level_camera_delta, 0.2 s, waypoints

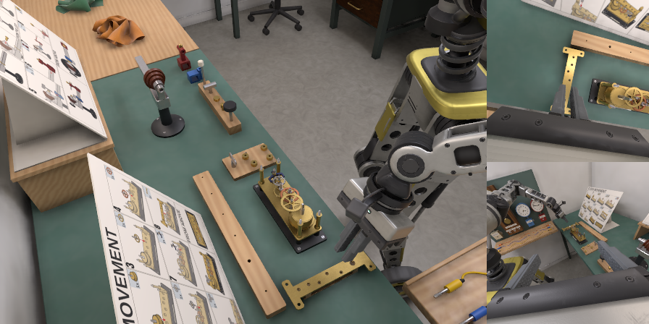R 61 341 943, 9 35 -93, -99 -1 -10, 110. L 141 595 335, -36 91 -18, -44 0 90, 11. Base. Camera 1536, -4 73 68, 100 6 0

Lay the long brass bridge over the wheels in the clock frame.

R500500500 L499509501500500500500 B500500500
